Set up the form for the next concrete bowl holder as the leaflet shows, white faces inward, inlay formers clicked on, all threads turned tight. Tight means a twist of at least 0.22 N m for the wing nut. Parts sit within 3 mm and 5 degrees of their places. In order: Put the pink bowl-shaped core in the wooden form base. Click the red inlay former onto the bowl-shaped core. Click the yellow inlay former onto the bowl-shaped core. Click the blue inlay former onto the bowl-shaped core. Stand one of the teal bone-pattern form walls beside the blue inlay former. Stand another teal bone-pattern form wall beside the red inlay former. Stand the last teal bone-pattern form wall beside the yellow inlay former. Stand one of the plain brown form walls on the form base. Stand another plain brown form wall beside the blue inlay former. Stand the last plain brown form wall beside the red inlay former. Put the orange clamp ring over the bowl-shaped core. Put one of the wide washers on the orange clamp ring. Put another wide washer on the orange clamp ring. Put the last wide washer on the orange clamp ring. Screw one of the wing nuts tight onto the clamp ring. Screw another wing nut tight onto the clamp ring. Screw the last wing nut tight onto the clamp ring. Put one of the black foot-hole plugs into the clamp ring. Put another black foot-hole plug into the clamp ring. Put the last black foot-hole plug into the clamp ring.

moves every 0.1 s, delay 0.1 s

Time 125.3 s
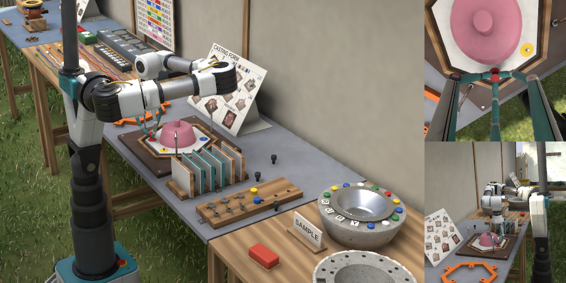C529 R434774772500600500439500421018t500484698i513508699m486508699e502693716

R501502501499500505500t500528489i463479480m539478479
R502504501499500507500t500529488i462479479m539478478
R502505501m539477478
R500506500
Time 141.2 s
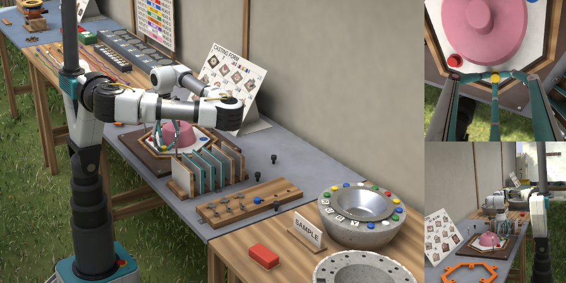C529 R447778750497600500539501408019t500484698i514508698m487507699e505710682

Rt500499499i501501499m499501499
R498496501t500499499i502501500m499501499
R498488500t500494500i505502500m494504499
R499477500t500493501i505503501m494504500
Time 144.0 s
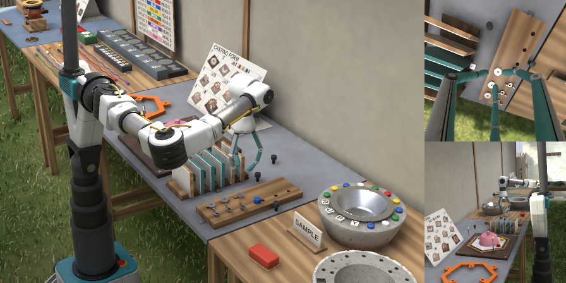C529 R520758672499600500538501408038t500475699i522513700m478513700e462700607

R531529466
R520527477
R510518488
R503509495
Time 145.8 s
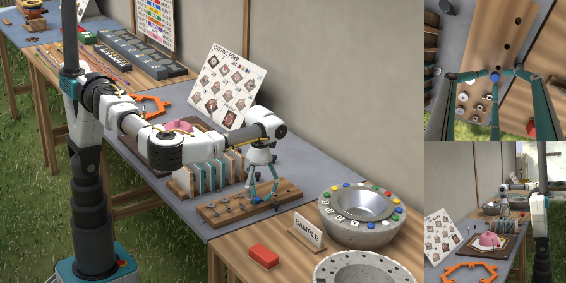C529 R532779660500600500538500408038t500475699i522513700m478513700e460701606

hold
Rt500504500i495497500m505497500
hold
Rt500504500i495497500m505497500
Rt500504500i495497500m505497500
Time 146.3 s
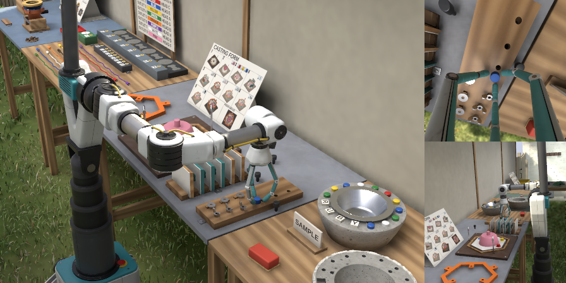C529 R531779660500600500538500408030t500478699i518511700m482511700e460701606

Rt500504500i495497500m505497500
Rt500504500i495497500m505497500
Rt500500501i499499499m501499499
Rt500506498i491495496m509495496
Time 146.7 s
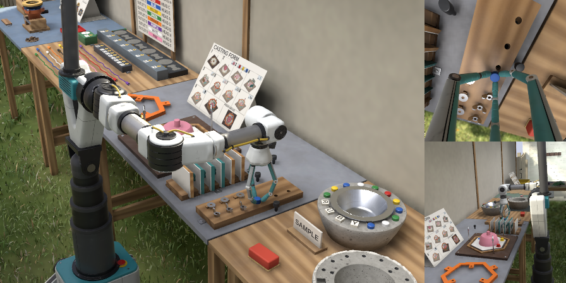C529 R531779660500600500538500408021t500482699i514508700m486508700e460701606

Rt500512495i484491493m516491493
Rt500517493i479488491m521488491
R499493501
R498482501t500514495
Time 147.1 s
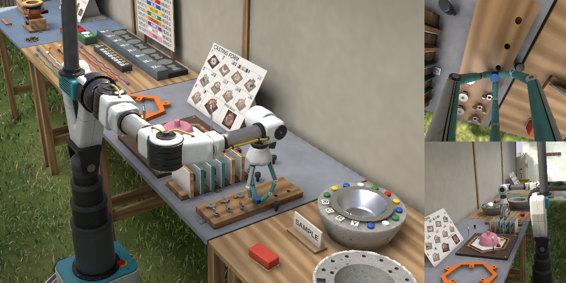C529 R531779660500600500538500408018t500484698i513507699m487508699e460701606

R496467507i479488491m521487491
R492452516
R487447529
R481450543
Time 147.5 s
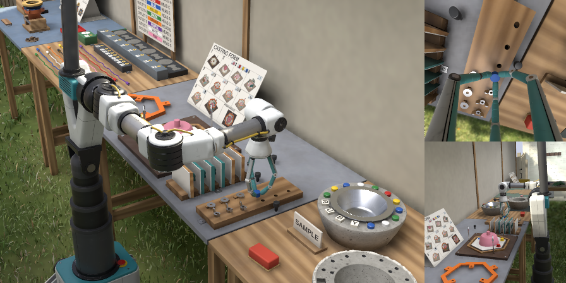C529 R530768663500600500538500407018t500484698i513507699m487508699e461701607

R476459554
R473468561
R472475565t500514496i479489491
R471481567
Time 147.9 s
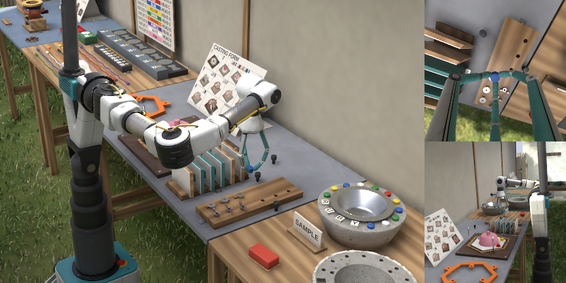C529 R523755680501600500538500408018t500484698i513507699m487508699e470701614

R471486568e535499531
R470490569
R470492569
R469494569
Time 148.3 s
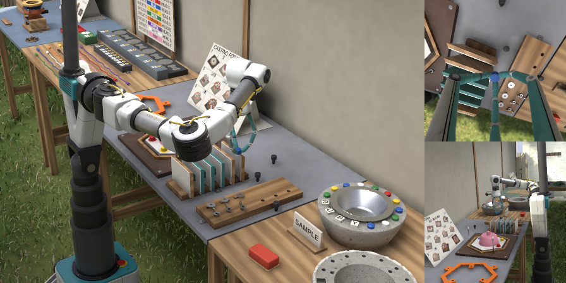C529 R515751703500600500538500408018t500484698i513508699m487508699e483701626

R470497569
R469498569
R469500569e531499555
R469502568e527497556
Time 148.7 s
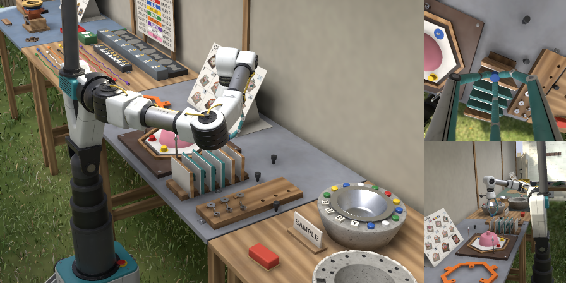C529 R507750722500600499538499408018t500484698i513508699m487508699e492701639

R470505568
R470508568
R470514567
R471520566
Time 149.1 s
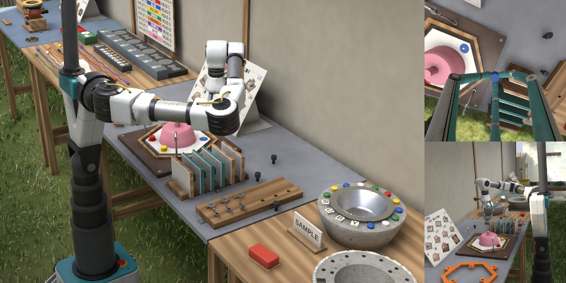C529 R496752748500600499538499408018t500484698i513508699m487508699e503700665

R473528561
R476538555
R481543542
R487542527
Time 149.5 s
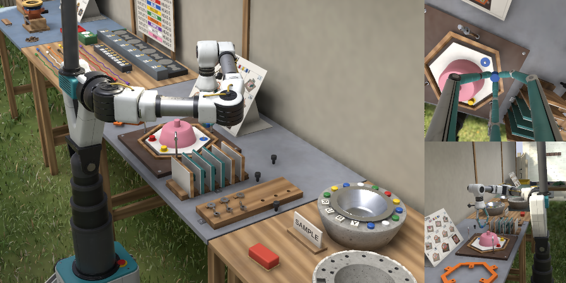C529 R489760766500600499538499408018t500484698i513508699m487508699e506703681

R493531513
R496518504
hold
R498501501501499500500
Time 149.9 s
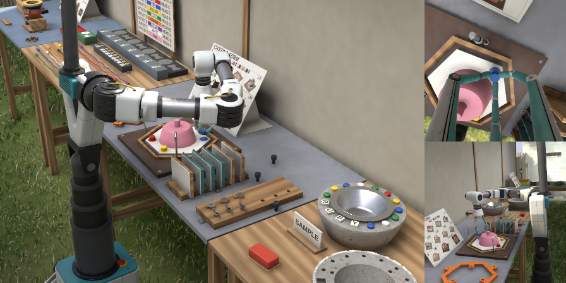C529 R486772772500600500538500407018t500484698i513508699m487508699e506709687

hold
hold
hold
hold
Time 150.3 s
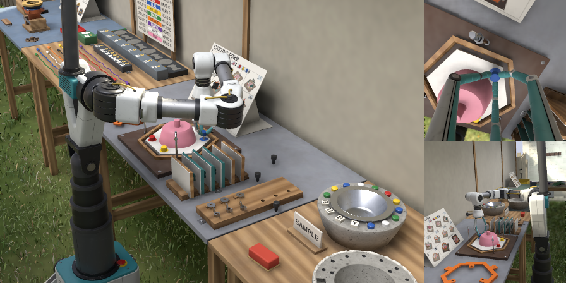C529 R486773773500600500539500408018t500484698i513508699m487508699e506709687

R499500500499500500500t500523492i470482486m530481485
R499502501498500500500t500529488i462478480m538476479
R499504501497500501500t500530487i462477479m539476478
R499506501497500501500
R499507501
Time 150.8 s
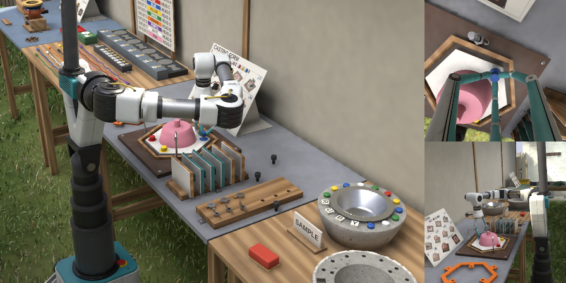C529 R486774773499600498539499408017t500484698i512508699m487507699e506710688

R499507500
R499507500
R499507500
R498507500e500500499
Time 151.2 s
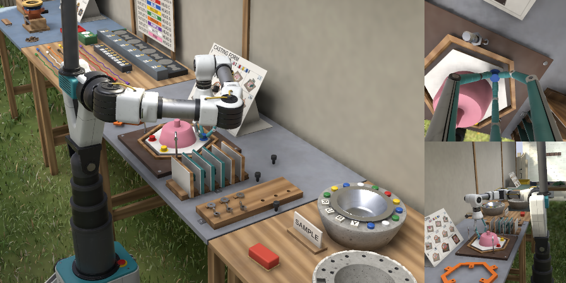C529 R486776773499600497539498408017t500485698i512508699m487508699e505711688

R498506500
R499507500
R499509500
R499511500
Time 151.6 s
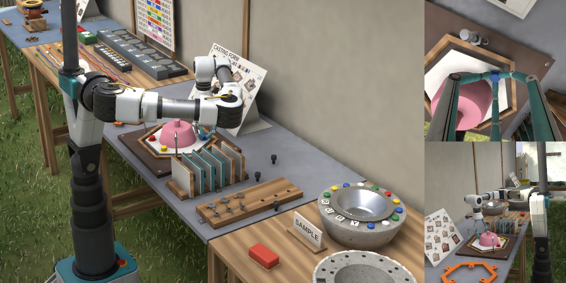C529 R486778773499600497539498408017t500485697i511508698m487508699e506711688

R499511500t500528489i463475479m540476477
R499512500
R499514500t500528489i462477480m539477479
R499516500
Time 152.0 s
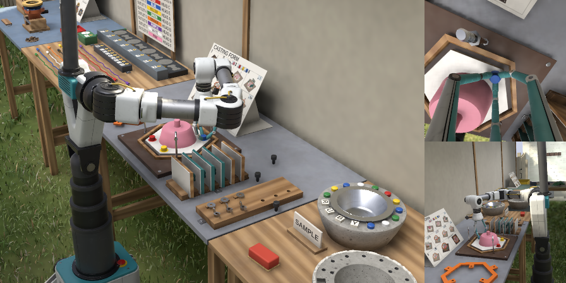C529 R486779773499600498539498408016t500486697i512507698m487508698e506711688

R499499500
hold
hold
hold
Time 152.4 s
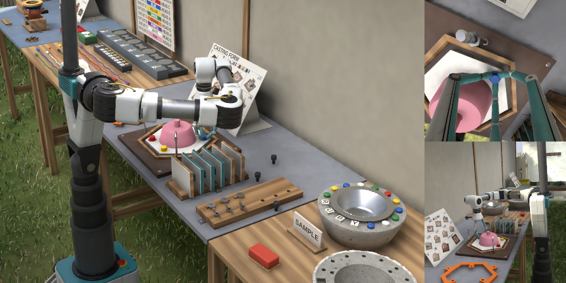C529 R486779773499600497539498408016t500486697i512506698m487508699e506711689

hold
hold
R498498500
R498496500
hold
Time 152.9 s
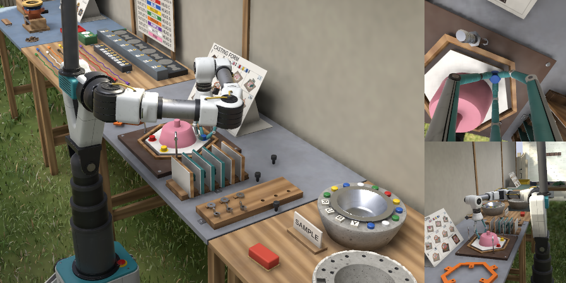C529 R486779773499600497539498408016t500486697i512506698m487508699e506711688

hold
R498496500t500522492i471484486m530482486
Rt500508497i490494496m511494496
Rt500499500i501500500m499500500
R498496500t500499500i501500500m499500500
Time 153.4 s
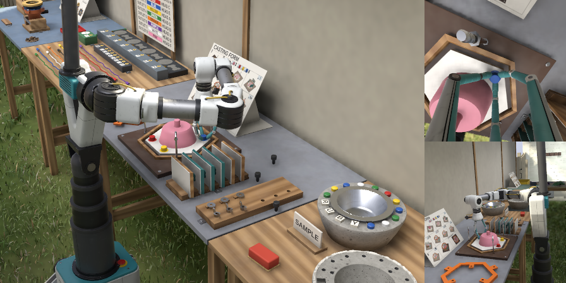C529 R486778773499600497539498408017t500485697i512507699m487508699e506711688

Rt500499500i501500500m499500500
R499496500
R499488500i499500499
R499478496500502500500m501500499
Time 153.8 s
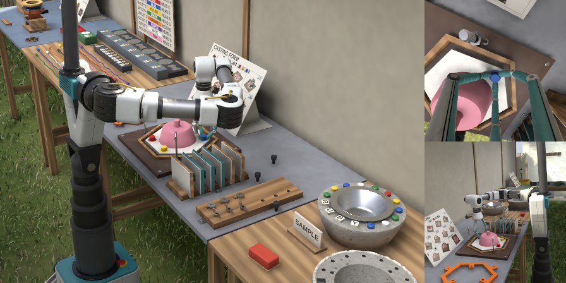C529 R486778773499600497539498408022t500482698i515508699m484509700e506711688

R498468482500508499500t500501499i498499499
R496463465500516499500t500500501i502501500m498501499
R495463449500527499500t500499502i503502501m497501501
R495466439500537499500t500498502
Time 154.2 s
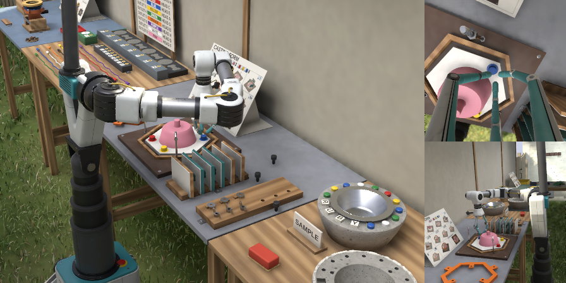C529 R486769768499600497532498405021t500483697i514507698m485509699e506707684

R495471435500544499500t500498501i502502501
R495475433500547499500t500498500
R495477432500548499500
R494479432500548499500t500499500e472488425
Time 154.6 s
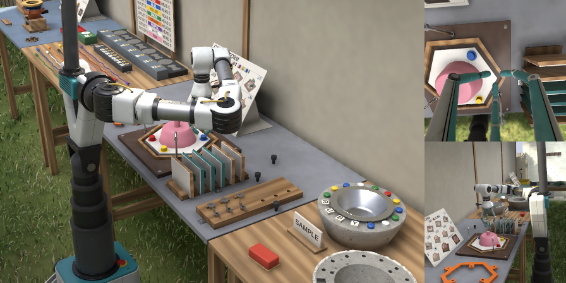C529 R485759747500600499487499401027t500481699i517510700m482510700e503703663

R494480431500548500500e465489425
R494482431500547500500e459493425
R494487431500543500500
R495492434500537500500
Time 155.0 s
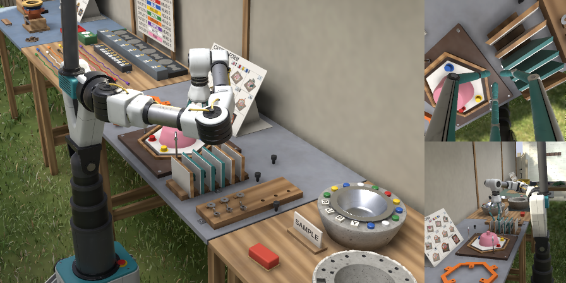C529 R483753725500600500438500422027t500480699i517510700m482510700e492699639

R495501447500526500500
R496508462499515500500
R497509480
R498505491
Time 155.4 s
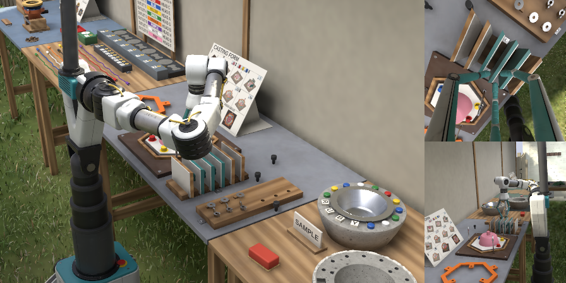C529 R482753705501600501415501448027t500480699i517510700m482510700e476700618

hold
R498499500500500500500
hold
hold
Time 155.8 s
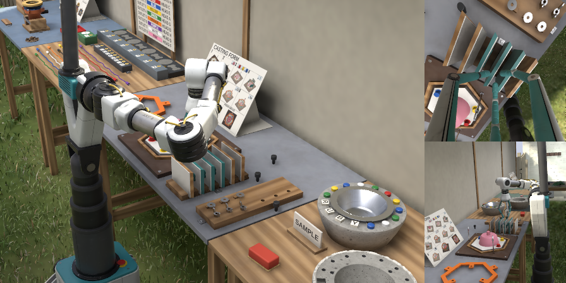C529 R482754703500600500414500449027t500480699i517510700m482510700e475700618

hold
hold
R499509501
R500519501
R499527501
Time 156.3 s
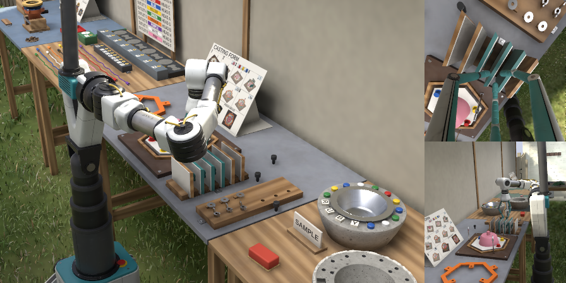C529 R482755704500600500414500449027t500480699i517510700m482510700e475700617

R499528500
R498521500
hold
hold
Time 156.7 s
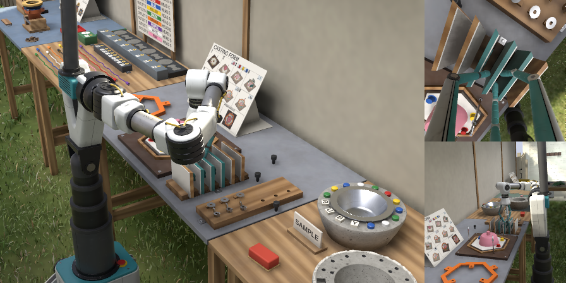C529 R482764704500600500414500449027t500480699i517510700m482510700e474701616

R499500501
R499499501
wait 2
Rt500506501
Rt500509499
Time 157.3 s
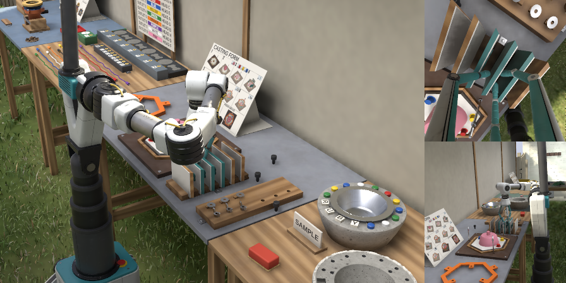C529 R482764704500600500414500449027t500480699i517510700m482510700e473702616

Rt500510499
Rt500511497
Rt500511497i500499500
Rt500511497m501498499
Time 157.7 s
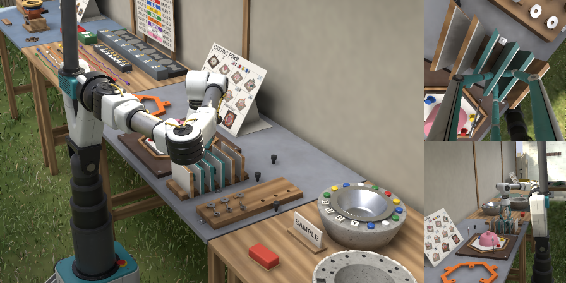C529 R482764704500600500414500449022t500490699i517512700m482512700e473702616

Ri500495499m501495499
Ri500492498m501492498
Ri500489498m502490498
Ri500488498m502488497
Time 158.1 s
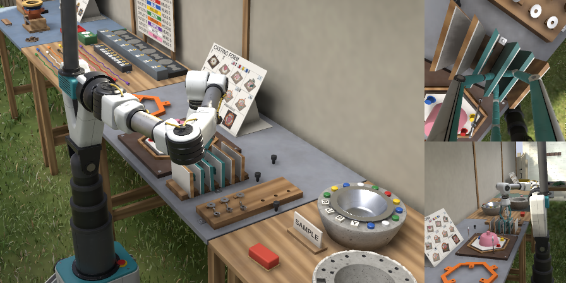C529 R482764704500600500414500449021t500492699i517512699m483512700e473702616

hold
hold
R498488501
R498476501
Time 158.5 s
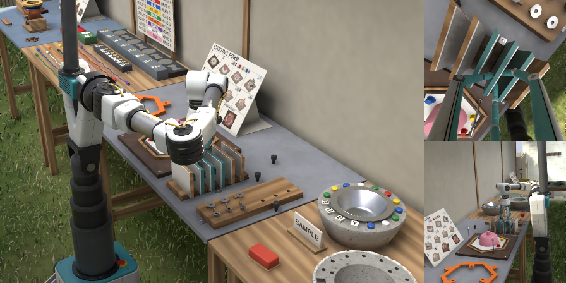C529 R482764704500600500414500449021t500489699i518509699m483510699e473702616

R499457503
R499444508
R499437518
R498438530
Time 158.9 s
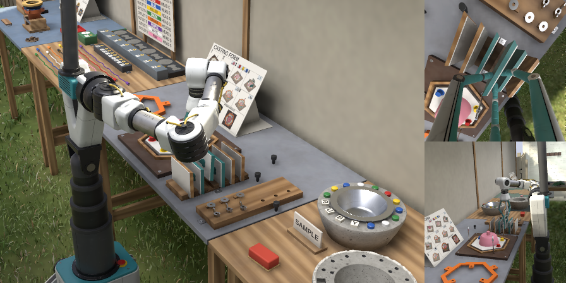C529 R482751705500600501414501449021t500489700i518509699m483509699e476700618

R498447544e541482550
R498458555e542480560
R498471564e538476563
R498482568e532475563
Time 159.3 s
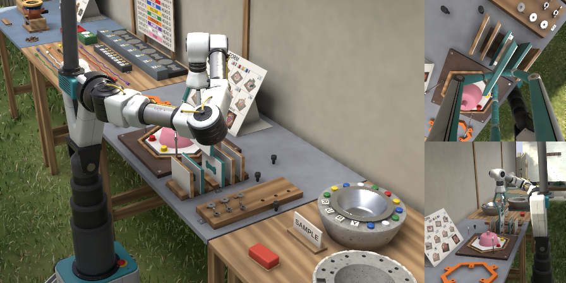C529 R482735719500600500414500449021t500489700i518509699m483509699e489695635

R499492571e524472560
R499498571e519475561
R499504571e516483562
R499508571e514492563
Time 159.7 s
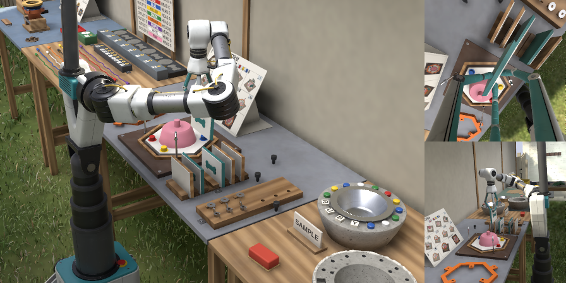C529 R483732742500600500414500449021t500489700i518509699m483509699e499686657

R499511571e511496562
R499513571501500500500e508498562
R499515570
R499518569
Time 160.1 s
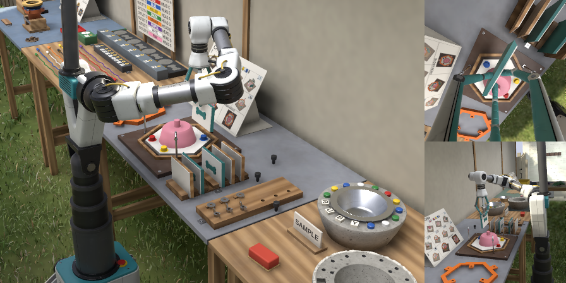C529 R483736765500600499414499449021t500489700i518509699m483509699e504683679

R499524566
R499529560
R499531545
R499528529
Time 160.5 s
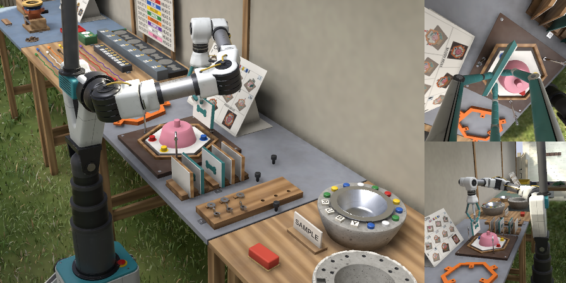C529 R484744786499600499414499449021t500489700i518509699m483509699e504685700

R498520514
hold
hold
hold
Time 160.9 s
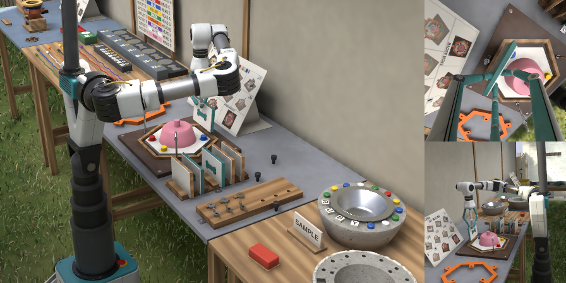C529 R484751792500600500414500449021t500489700i518509699m483509698e503689706

hold
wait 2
R498509501501501495500
R497520501501502492500
R497526500501502492500
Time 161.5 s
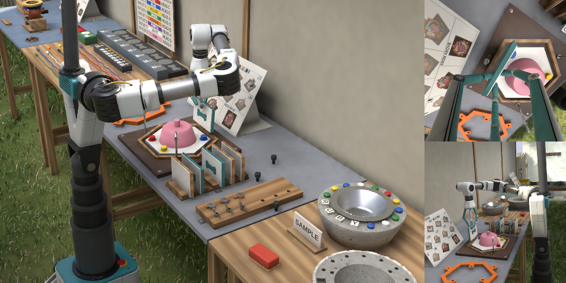C529 R484752792501600501414501449021t500489700i518509699m483509698e503689706

R497524500
R498519500
R498515500
R498509500
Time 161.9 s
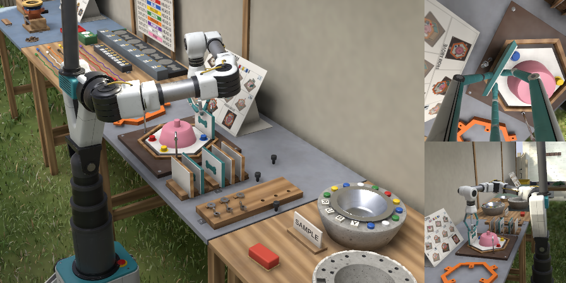C529 R484760792508600501413507451021t500489700i518509699m483509698e504691706

hold
hold
Rt500509497i499501500m500501501
Rt500503499i500501500m500500501
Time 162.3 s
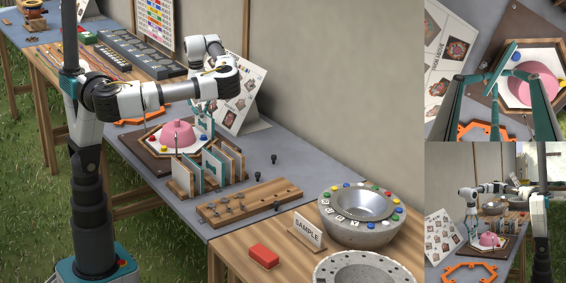C529 R484762792508600501413507451021t500489700i518508699m483509698e504692706

Rt500499500i501500500m500499500
Rt500497500i502498500m499498499
R498499500t500497500i502499500m498499499
R498497500t500498500i503500500m497501500
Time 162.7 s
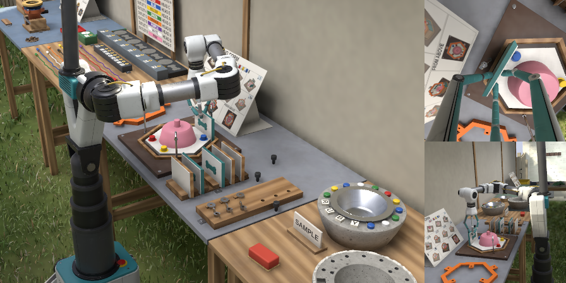C529 R484762792508600501413507451023t500487700i519510699m483510699e504692706

R498488500t500493500i505503500m494503500
R498476498t500485500i509506500m490505501
R497460490t500488500m492504501
R496452479t500493500i503503500m497502501
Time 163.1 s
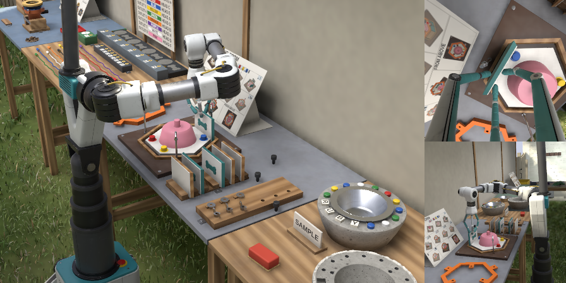C529 R483758791508600501413507451043t500475700i526514699m475514699e504689705

R495457461499500501500i499500500m501500500
R493470444i497499500m503499500e503488450
R492484433499500502500i497499500e503497437
R492494428i498499500e500502432
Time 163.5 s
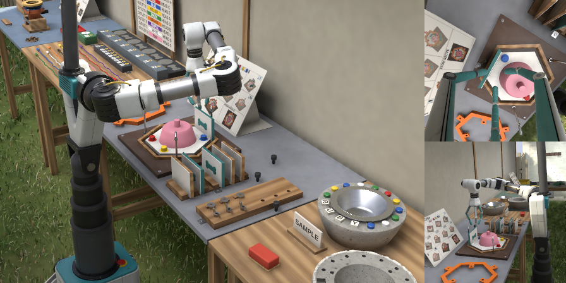C529 R482746781507600501413507451047t500471700i527515699m474515699e504685697

R491500427499499502500
R491503427499499503500
R490505428
R491506428499500503500
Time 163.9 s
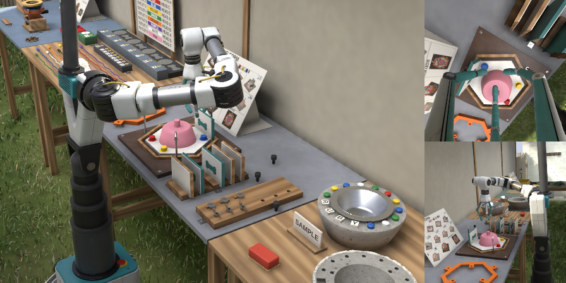C529 R479746754505600502414505450044t500471700i525514699m475514699e502687667

R491506428
R491506427498500502500
R491506427498499502500
R491507428499499502500
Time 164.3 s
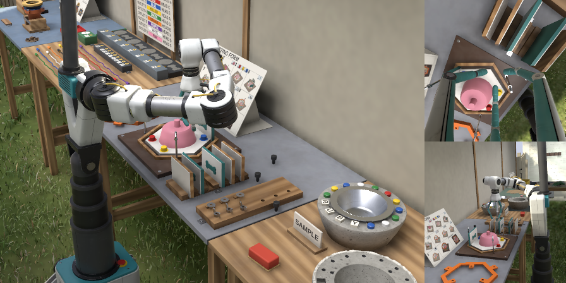C529 R477748733503600501414503450044t500471700i525514699m475514699e497691648

R491509429499499502500
R490511431499500502500
R492512443
R493512458e452514455
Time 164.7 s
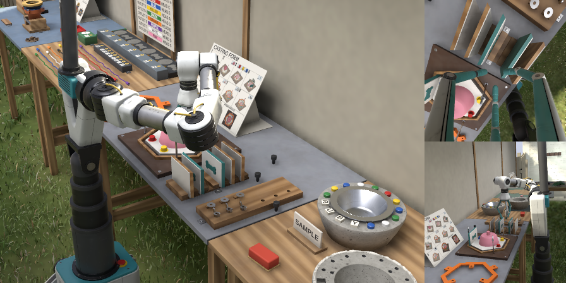C529 R475751710501600501414501449044t500471700i525514699m475514699e480696623

R496508476
hold
hold
R498499500
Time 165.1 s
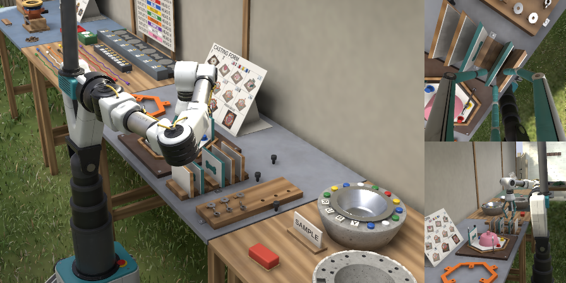C529 R473754698500600501414500449044t500471700i525514699m475514699e469700612

hold
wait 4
R499499501
R500499501
hold
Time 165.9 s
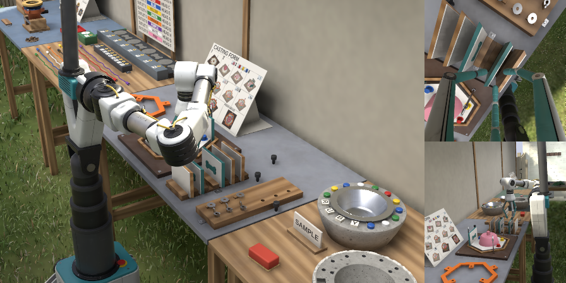C529 R473754698500600500414500449044t500471700i525514699m475514699e468700612

hold
hold
R498509500t500503500i498499500m502499500
R498518500t500505500i496498500m504497500
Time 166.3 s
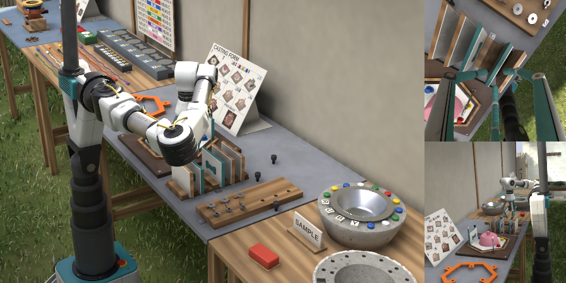C529 R473754698500600500414500449044t500471700i525514699m476514699e468700612

R499526500t500505500
R499527501t500505500i496498500m504498500
R499520501i496498500m504498500
Rt500506498i494496498m507496498
